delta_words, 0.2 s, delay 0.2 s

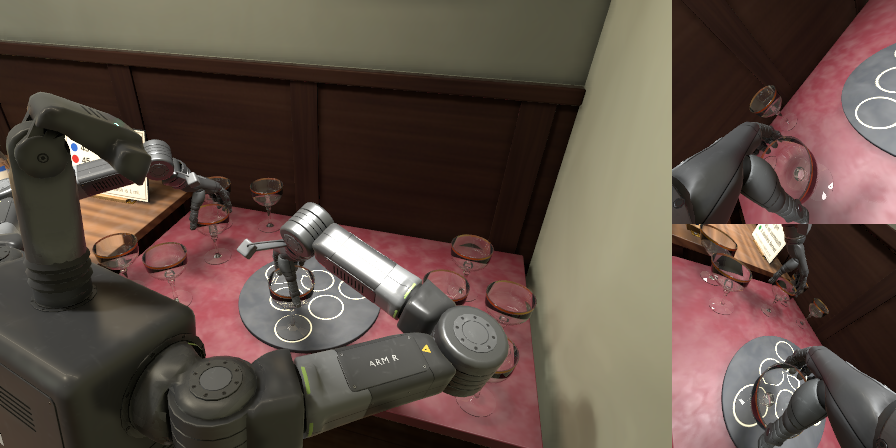R -95 594 697, 0 100 1, -36 0 93, 93, tips 15 -14 122, 21 94 125, 4 95 125, -13 91 121, -27 89 109. L -324 608 980, 1 100 0, -62 1 -78, 96, tips 15 11 123, 21 -101 125, 4 -100 125, -12 -95 121, -28 -97 106. Base. Camera 742, 0 54 84, 100 -1 0

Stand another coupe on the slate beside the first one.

R down 3 tipaway 0 open 3t500495497i500506500m500506500r500506500l500505498 L down 2 tipaway 0 close 16t501489503i500507502m500503500r500501500l500501500 B500500500
